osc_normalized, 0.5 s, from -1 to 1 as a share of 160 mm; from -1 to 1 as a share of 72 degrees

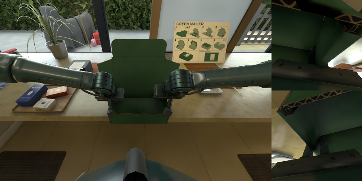R 473 -123 967, 53 4 -85, -1 100 4, 21. L 476 106 943, 48 1 -88, 1 100 2, 9. Base. Head 0 42. Camera 110 1 1336, 75 0 -67, 0 -100 0

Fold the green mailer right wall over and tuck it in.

[0.002, 0.031, -0.012, -0.070, -0.001, -0.002, 0.62, 0.000, 0.000, 0.000, 0.000, 0.000, 0.000, 1.00, 0.000, 0.000, 0.000, 0.000, 0.000]
